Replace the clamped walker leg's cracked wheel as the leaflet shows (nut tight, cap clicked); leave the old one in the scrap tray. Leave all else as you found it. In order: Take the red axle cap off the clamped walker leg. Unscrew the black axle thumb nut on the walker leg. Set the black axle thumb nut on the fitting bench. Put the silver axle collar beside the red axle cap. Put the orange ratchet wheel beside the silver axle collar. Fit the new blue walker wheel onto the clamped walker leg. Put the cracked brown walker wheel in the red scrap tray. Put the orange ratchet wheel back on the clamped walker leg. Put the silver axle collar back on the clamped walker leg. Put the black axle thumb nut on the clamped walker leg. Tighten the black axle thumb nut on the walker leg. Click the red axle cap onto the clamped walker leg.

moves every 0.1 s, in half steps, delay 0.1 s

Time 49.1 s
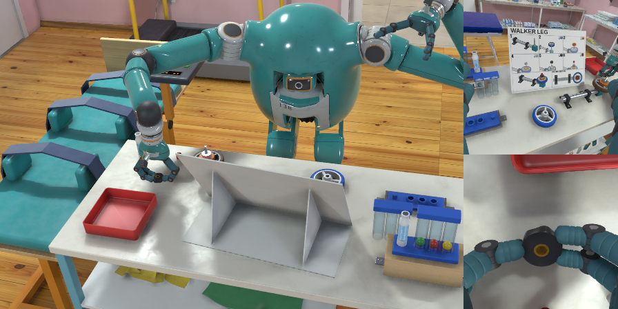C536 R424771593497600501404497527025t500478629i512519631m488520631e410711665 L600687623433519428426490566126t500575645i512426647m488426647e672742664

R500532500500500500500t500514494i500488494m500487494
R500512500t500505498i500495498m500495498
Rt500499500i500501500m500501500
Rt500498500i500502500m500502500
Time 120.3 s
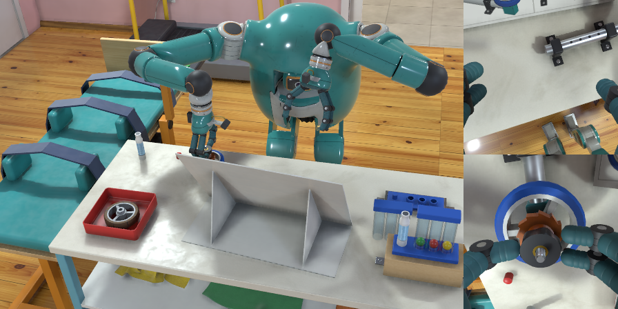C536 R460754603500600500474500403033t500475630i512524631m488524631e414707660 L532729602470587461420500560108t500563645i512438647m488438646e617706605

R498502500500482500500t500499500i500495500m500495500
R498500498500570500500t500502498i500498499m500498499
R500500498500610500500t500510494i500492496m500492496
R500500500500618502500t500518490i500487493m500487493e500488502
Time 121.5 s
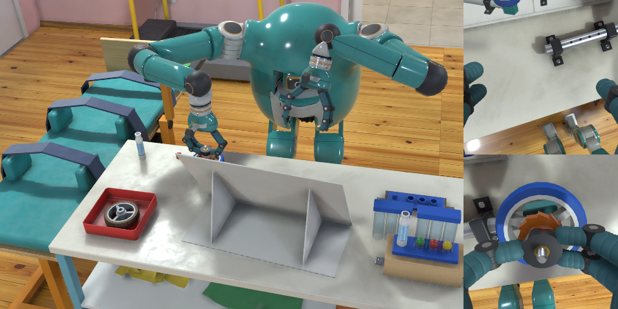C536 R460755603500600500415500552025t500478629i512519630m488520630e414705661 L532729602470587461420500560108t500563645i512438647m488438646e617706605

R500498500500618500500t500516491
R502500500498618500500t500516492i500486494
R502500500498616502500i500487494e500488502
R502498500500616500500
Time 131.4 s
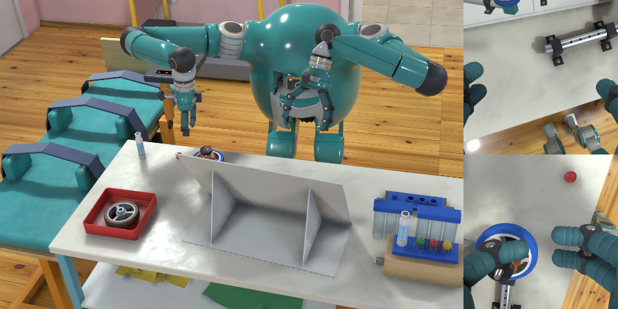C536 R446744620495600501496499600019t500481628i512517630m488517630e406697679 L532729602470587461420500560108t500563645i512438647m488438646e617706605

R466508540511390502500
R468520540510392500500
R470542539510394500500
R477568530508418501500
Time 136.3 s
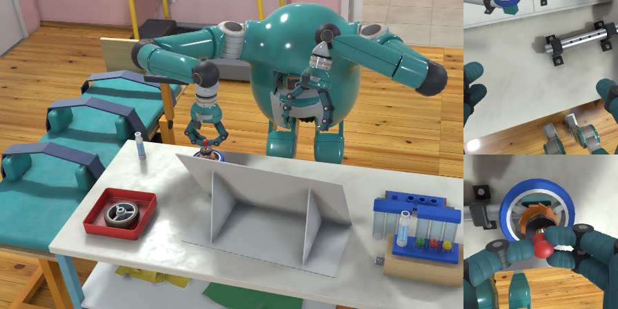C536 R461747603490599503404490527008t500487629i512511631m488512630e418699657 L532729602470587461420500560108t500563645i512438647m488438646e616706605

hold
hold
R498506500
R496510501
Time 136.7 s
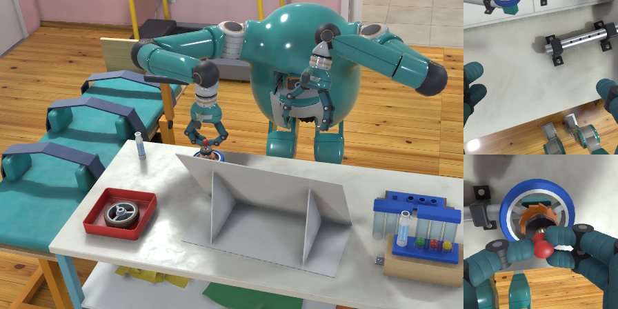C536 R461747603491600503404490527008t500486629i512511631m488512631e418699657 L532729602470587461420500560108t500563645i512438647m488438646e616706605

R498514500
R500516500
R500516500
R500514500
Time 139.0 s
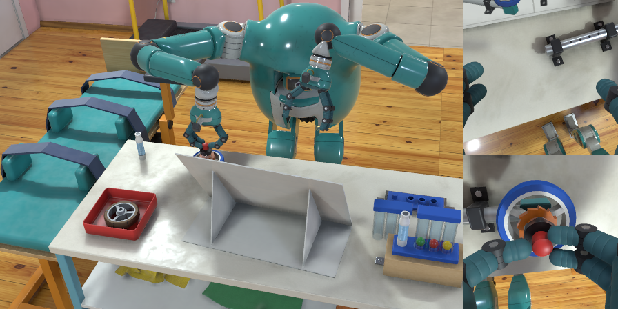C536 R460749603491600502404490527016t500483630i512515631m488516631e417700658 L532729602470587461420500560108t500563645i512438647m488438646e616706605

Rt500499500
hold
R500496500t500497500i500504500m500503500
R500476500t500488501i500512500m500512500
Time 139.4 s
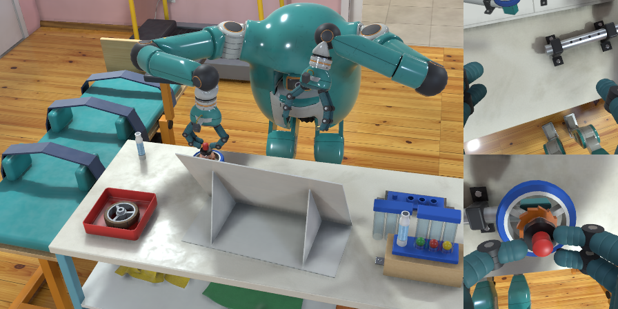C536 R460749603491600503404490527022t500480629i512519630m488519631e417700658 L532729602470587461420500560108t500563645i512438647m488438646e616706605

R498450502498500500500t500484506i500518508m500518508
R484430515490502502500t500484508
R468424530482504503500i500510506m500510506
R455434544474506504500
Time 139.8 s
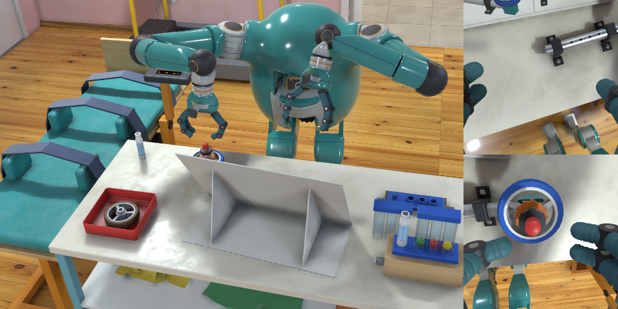C536 R458737605490599497405491528055t500463636i512536638m488536638e416697660 L532729601470587461420500560108t500563645i512438647m488438646e617706605

R448448551470508503500
R444454554468510503500
R446456552468508503500
R456464542474506502500
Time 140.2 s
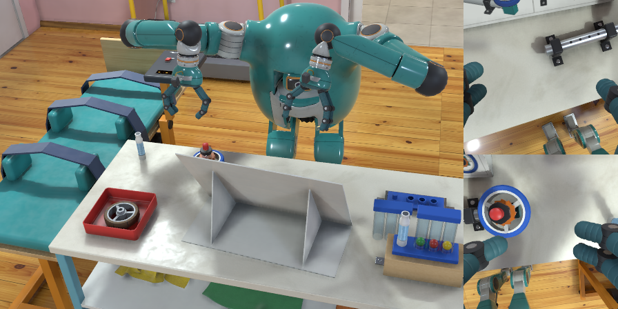C536 R446726616486596475407496536061t500461638i512538638m488538638e407692680 L532729602470587461420500560108t500563645i512438647m488438646e617706605

R471476531482504501500
R484488515490502502500
R494496503498502500500
hold
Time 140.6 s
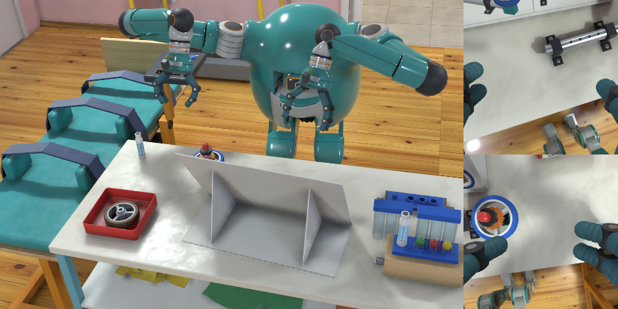C536 R440721621484592464408500539061t500461637i512538638m488538638e404690696 L532729602470587461420500560108t500563645i512438647m488438646e617706605

hold
hold
hold
hold
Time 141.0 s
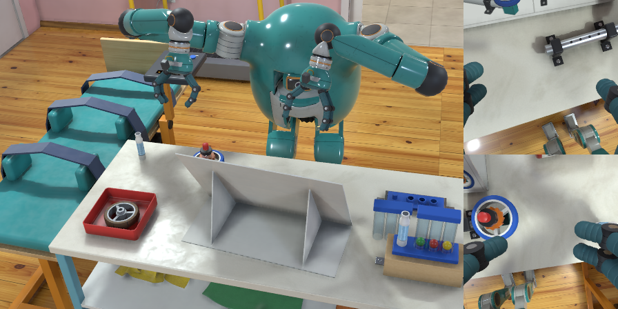C536 R440721621485592464408500539061t500461637i512538638m488538638e404690696 L532729602470587461420500560108t500563645i512438647m488438646e617706605

hold
hold
hold
hold
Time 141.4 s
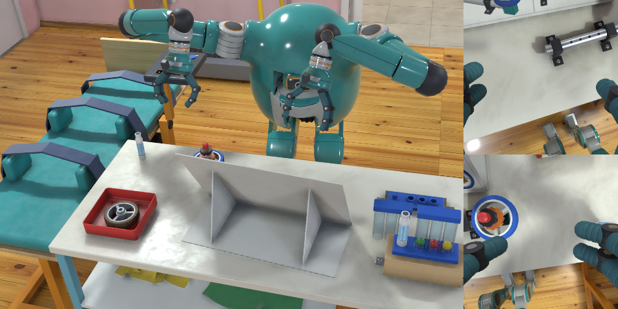C536 R440721621485592464408500539061t500461637i512538638m488538638e404690696 L532729602470587461420500560108t500563645i512438647m488438646e616706605

done
